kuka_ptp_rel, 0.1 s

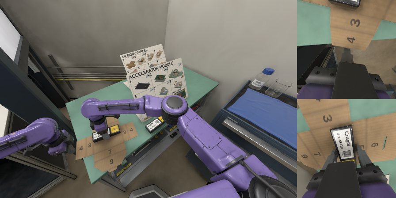R joints 91 -9 84 66 -55 -102 7, 466 142 883, 0 0 -100, 99 17 0, 63. L joints 138 69 28 123 -61 -82 -13, 412 316 867, 0 0 -100, -99 -17 0, 0. Torso joints 707. Camera 130 -19 1427, 69 -17 -70, -24 -97 0

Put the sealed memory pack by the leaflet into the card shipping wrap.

R: PTP_REL {A1 0.69, A2 0.26, A3 0.21, A4 0.42, A5 0.75, A6 -0.47, A7 0.32}
